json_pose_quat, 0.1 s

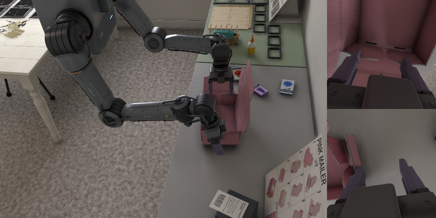R 541 -273 124, 26 1 -96, 6 -100 1, 68. L 533 78 85, 3 -8 -100, -100 -6 -2, 81. Base. Camera 561 -1127 1131, -18 71 -68, 98 16 -10
{"right": {"position": [0.541, -0.273, 0.124], "rotation": [0.001, -0.991, -0.029, -0.132], "gripper": 0.068}, "left": {"position": [0.533, 0.078, 0.085], "rotation": [0.021, 0.725, -0.687, 0.037], "gripper": 0.081}, "base": [0.000, 0.000, 0.000]}

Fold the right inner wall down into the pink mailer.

{"right": {"position": [0.544, -0.221, 0.139], "rotation": [0.001, -0.991, -0.030, -0.131]}, "left": {"position": [0.528, 0.078, 0.073], "rotation": [0.034, 0.725, -0.687, 0.026], "gripper": 0.082}}
